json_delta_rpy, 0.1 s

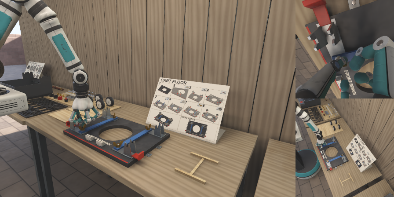R 373 -205 60, 0 0 -100, 34 -94 0, 22, tips 0 -2 148, 26 -8 108, 16 22 109, -16 22 108, -26 -8 109. Base. Camera -150 -1007 464, 77 57 -28, 60 -80 1

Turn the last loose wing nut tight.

{"arm": {"position": {"x": -5.7, "y": -6.8, "z": 0.0}, "grip": 0.13}}
